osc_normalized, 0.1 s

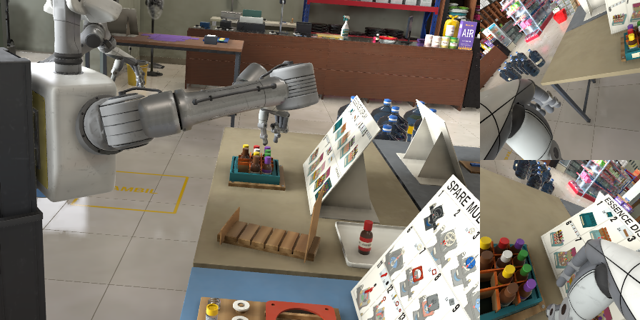R 692 -29 169, 1 0 -100, 100 8 1, 17, tips 15 27 134, 16 74 136, 7 47 80, -11 43 71. L 453 500 246, 0 0 -100, -100 0 0, 104, tips 9 10 133, 25 -112 135, 7 -113 135, -11 -113 131. Base. Camera -430 -1271 655, 60 74 -32, 79 -61 7

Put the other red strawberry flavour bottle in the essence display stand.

[-0.021, -0.148, 0.016, -0.004, 0.000, -0.007, 0.68, 0.000, 0.000, 0.000, 0.000, 0.000, 0.000, 0.000, 0.000, 0.000, 0.000, 0.000, 0.000, 0.000, 0.000, 0.000, 0.000, 0.000, 0.000, -1.00, 0.000, 0.000, 0.000, 0.000, 0.000, 0.000, 0.000, 0.000, 0.000, 0.000, 0.000, 0.000, 0.000, 0.000, 0.000]
